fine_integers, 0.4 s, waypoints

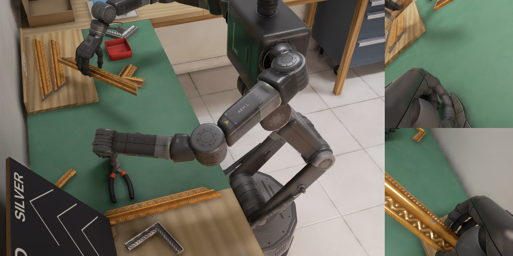R 552 -290 122, 0 0 -100, 82 57 0, 40, tips 13 17 125, 20 72 125, 4 72 125, -12 68 122, -28 68 109. L 561 98 14, 0 0 -100, 1 100 0, 0, tips 17 -40 107, 19 -52 108, 7 -43 74, -10 -40 66, -21 -39 60. Base. Camera 612 1133 1109, -22 -69 -69, -95 31 0
55163,-28971,12166,14502,27862,5,3970,1347,1726,12452,2023,7207,12525,373,7184,12542,-1180,6810,12195,-2766,6817,10923,56139,9773,1362,227,31409,61,0,1714,-4023,10674,1898,-5238,10806,659,-4342,7380,-959,-4025,6556,-2137,-3922,5989,0,0,0

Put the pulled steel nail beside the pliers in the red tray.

55152,-28980,12201,14509,27874,1,2464,1647,5826,11052,2050,4876,11847,363,5703,12021,-1224,6532,12113,-2747,6860,10920,56188,9817,1644,227,31411,64,23,1920,-4894,10139,2096,-4339,10319,659,-4342,7080,-959,-4025,6256,-2037,-3922,5689,-3,75,0
